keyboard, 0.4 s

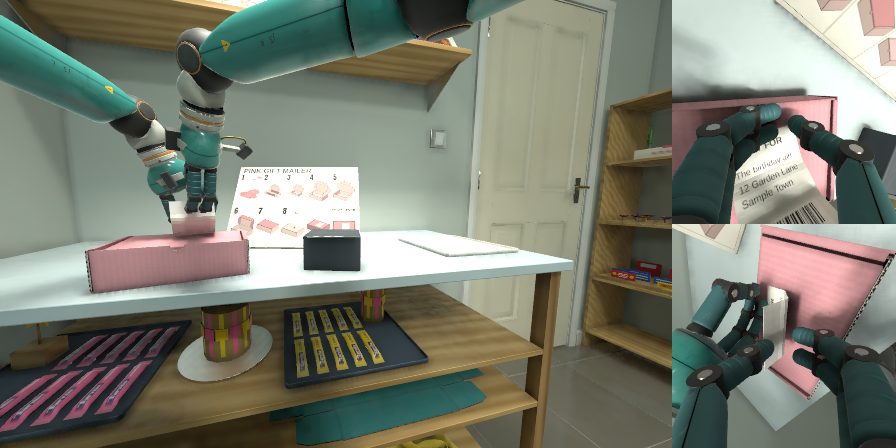R -270 1 431, -40 81 43, 55 59 -59, 17, tips 0 -18 146, 12 16 146, -12 16 146. L -309 54 520, 27 88 40, 86 -40 31, 7, tips 0 12 145, 12 -11 146, -12 -13 147. Base. Head -8 6. Camera 947, 0 10 99, 100 0 0

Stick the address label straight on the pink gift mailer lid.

R> z5 thumb 0 -1 0 L> z6 middle 0 2 0
